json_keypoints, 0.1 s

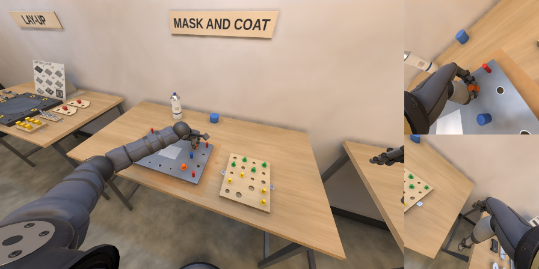R 457 -371 278, 0 0 -100, 100 0 0, 96, tips 15 -12 123, 21 106 124, 4 106 125, -13 107 122, -28 104 102. L 633 226 37, 2 -1 -100, -100 0 -2, 11, tips 15 -33 124, 23 -57 125, 6 -61 124, -10 -43 56, -22 -42 51. Base. Head 18 41. Camera 126 24 595, 72 23 -66, 31 -95 0
{"right": {"points": [456.5, -371.6, 398.3, 398.9, -371.4, 278.2, 514.9, -371.4, 278.5], "thumb": [15.0, -12.0, 123.1], "index": [21.1, 105.6, 124.2], "middle": [4.0, 106.3, 125.3], "ring": [-12.5, 106.7, 121.6], "little": [-28.1, 104.4, 102.2]}, "left": {"points": [629.9, 227.2, 156.7, 617.4, 226.3, 36.4, 647.9, 226.4, 37.1], "thumb": [14.7, -33.2, 123.9], "index": [23.0, -56.7, 124.8], "middle": [5.7, -60.8, 124.1], "ring": [-10.3, -42.8, 55.6], "little": [-22.0, -41.5, 50.7]}, "base": [0.0, 0.0, 0.000], "head": [0.311, 0.721]}

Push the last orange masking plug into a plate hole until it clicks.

{"right": {"points": [460.3, -370.4, 397.5, 402.3, -370.4, 277.5, 518.3, -370.4, 277.5]}, "left": {"points": [630.8, 228.0, 141.5, 621.2, 227.5, 21.5, 641.2, 227.6, 21.5], "thumb": [16.0, -46.3, 119.9], "index": [22.1, -51.8, 123.1], "middle": [5.7, -55.7, 123.0], "ring": [-10.7, -42.3, 56.0], "little": [-21.6, -41.5, 50.7]}}
